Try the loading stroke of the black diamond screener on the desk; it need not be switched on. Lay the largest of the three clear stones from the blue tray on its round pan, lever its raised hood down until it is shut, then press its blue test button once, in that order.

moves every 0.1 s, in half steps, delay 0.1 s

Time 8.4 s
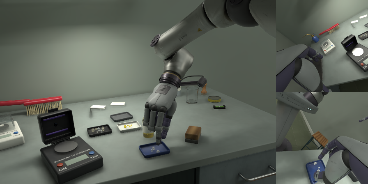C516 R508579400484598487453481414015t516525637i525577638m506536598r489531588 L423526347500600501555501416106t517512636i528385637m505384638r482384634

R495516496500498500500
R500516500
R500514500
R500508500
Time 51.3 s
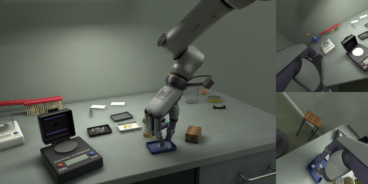C516 R512581404500600503420502440004t517533637i524569638m506536598r489531587 L423526347500600501555501416106t517512636i528385637m506384638r482384634

Ri500502500r500500501
R500500500
hold
R500496500
R500486500
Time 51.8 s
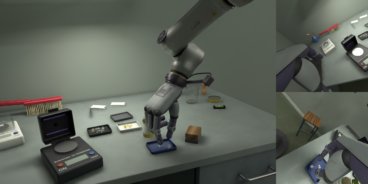C516 R512580404500600503420502440006t517531637i524571638m506536598r489531588 L423526347500600501555501416106t517512636i528385637m505384638r482384634

R500480500
R500486500
hold
hold
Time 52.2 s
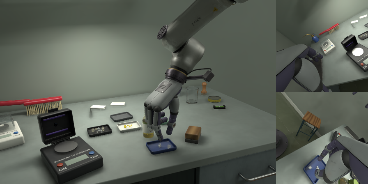C516 R512577404500600503420502440006t517531637i524571638m505536598r489531588 L423526347500600501555501416106t517512636i528385637m505384638r482384634

hold
Rt500497501i500504501m500501503
Rt500485503i502517503m500511517
Rt500470502i503531502m500540535
Rt500464499i503533499m500558535
Rt500470496i503527496m500565522
Ri502516496
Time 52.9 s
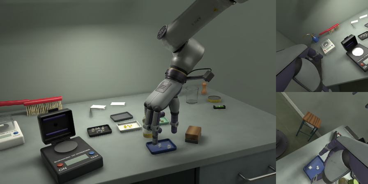C516 R512577404500600503420502440064t516504639i527600641m506570632r489531588 L423526347500600501555501416106t517512636i528385637m505384638r482384634

Rt500493498m500524500
hold
Rt500501500i500496500m500500499
Rt500507501i499490501m500492500
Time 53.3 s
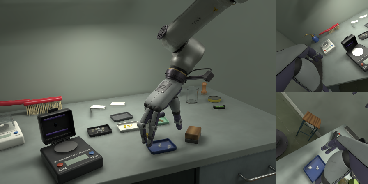C516 R512577404500600503420502440106t516488636i528615637m506615638r489531588 L423526347500600501555501416106t517512636i528385637m506384638r482384634

Rt500512501i499486501m500489500
Rt500515501i499487500m500488500
Rt500512500i499488500m500489500
Rt500511500i499489500m500488500
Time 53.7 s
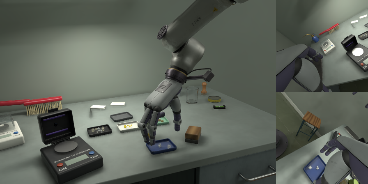C516 R512577404500600503420502440083t516502637i527600638m506603638r489531588 L423526347500600501555501416106t517512636i528385637m506384638r482384634

Rt500512500i499488500m500488500
Rt500512500i499488500m500488500
Rt500510500i499488500m500488500
Rt500509500i499488500m500488500
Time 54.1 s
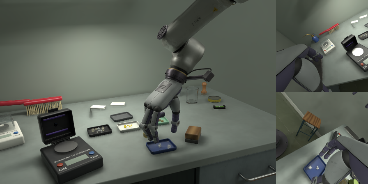C516 R512577404500600503420502440055t516515637i526585638m505588638r489531588 L423526347500600501555501416106t517512636i528385637m505384638r482384634

Rt500509500i499488500m500487500
Rt500510500i499487500m500487500
Rt500510500i499494500m500488500
Rt500511500i499494500m500494500
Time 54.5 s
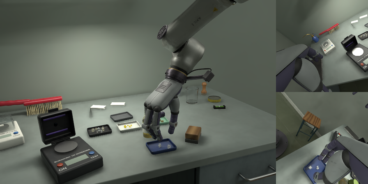C516 R512577404500600503420502440028t516526637i524570638m505572638r489531588 L423526347500600501555501416106t517512636i528385637m505384638r482384634

Rt500502499i500498499m500499499
Rt500504499i500495499m500497499r500500498
Rt500503500i500499500m500498500r500501500
Rt500503500i500499500m500499500r500500499
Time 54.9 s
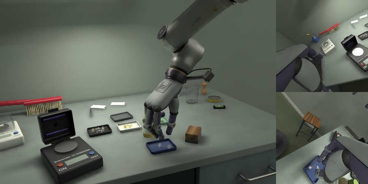C516 R512577404500600503420502440019t516532636i524566637m506568638r489531588 L423526347500600501555501416106t517512636i528385637m506384638r482384634

Rt501507498i500497499m500497499r500499497
Rt500502500i500501500m500499500r500500501
Rt500503500i500499500m500498500r500500501
Rt500505499i500498500m500497499r500499497
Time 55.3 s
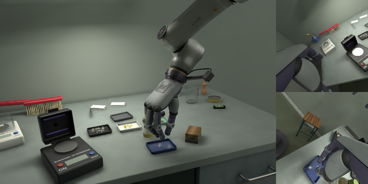C516 R512577404500600503420502440010t517538636i524565637m506565637r489531587 L423526347500600501555501416106t517512636i528385637m506384638r482384634

Rt500498500i500501500m500501500r500500501
Rt500498501
hold
hold
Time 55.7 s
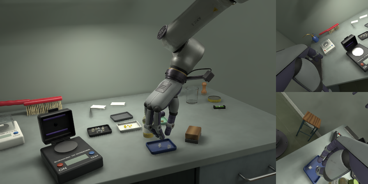C516 R512577404500600503420502440012t517537637i524566637m505565637r489531588 L423526347500600501555501416106t517512636i528385637m506384638r482384634

hold
R501500498500494500500
R503500500500488500500
R503500500500484500500
R503500500500482500500
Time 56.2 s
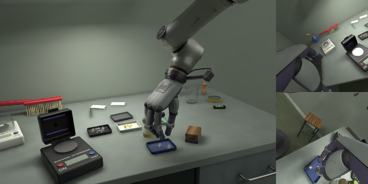C516 R512577404500600503424502435012t517537637i524566637m505566637r489531588 L423526347500600501555501416106t517512636i528385637m505384638r482384634

R501502498500480500500
R502502501498480499500
R503502500498478499500
R503502500498478499500
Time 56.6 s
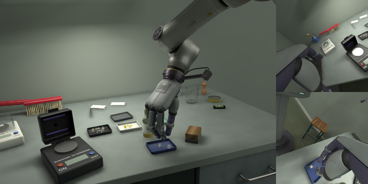C516 R512577404500600503434502425012t517537637i524566637m506566637r489531588 L423526347500600501555501416106t517512636i528385637m505384638r482384634

R503502500498476499500
R502502501500474500500
R501502498500474500500
R501502498498474499500
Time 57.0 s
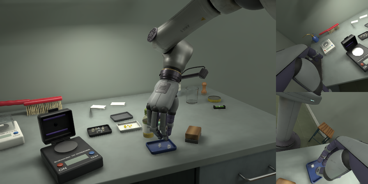C516 R513578404499600502448501415012t517537637i524566637m505566637r489531588 L423526347500600501555501416106t517512636i528385637m505384638r482384634

R501504498498474499500
R502506501498474499500
R502504501498474499500
R503504500498474499500
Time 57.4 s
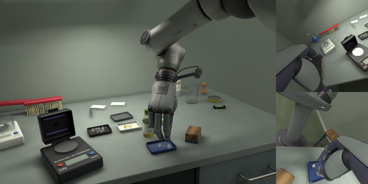C516 R513578404499600501466501406012t517537637i524566637m506566637r489531588 L423526347500600501555501416106t517512636i528385637m505384638r482384634

R501504498498476499500
R501506498498474499500
R501506498500476500500
R502506501500476500500
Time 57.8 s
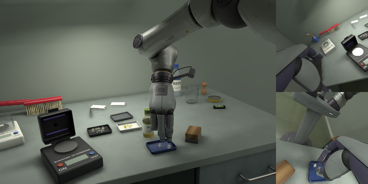C516 R514580403500600500487500401012t517537637i524566637m506566637r489531588 L423526347500600501555501416106t517512636i528385637m506384638r482384634

R502504501498478499500
R500506500498478499500
R501506498500480500500
R501506498500480500500
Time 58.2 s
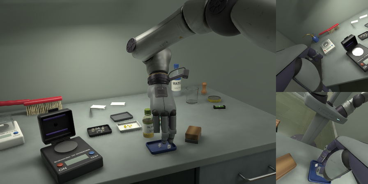C516 R514581403500600499504499400012t517537637i524566637m505566637r489531588 L423526347500600501555501416106t517512636i528385637m506384638r482384634

R500504500498482499500
R500504500498484499500
hold
hold
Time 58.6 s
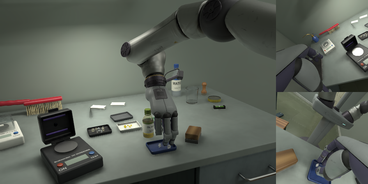C516 R514582403500600499516499401012t517537637i524566637m506566637r489531588 L423526347500600501555501416106t517512636i528385637m506384638r482384634

hold
R500504500504500501500
R498508499509498502500
R500508500507498501500
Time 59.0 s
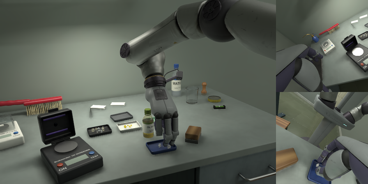C516 R514582403500600500516500401012t517537637i524566637m505566637r489531588 L423526347500600501555501416106t517512636i528385637m505384638r482384634

R499504502
R499504504
R498504503
R498506506
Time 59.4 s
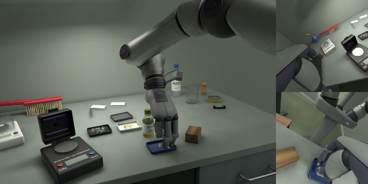C516 R514583404500600503517503402012t517537637i524566637m506566637r489531588 L423526347500600501555501416106t517512636i528385637m505384638r482384634

R496506505
R498506503
R498502503
R499502504
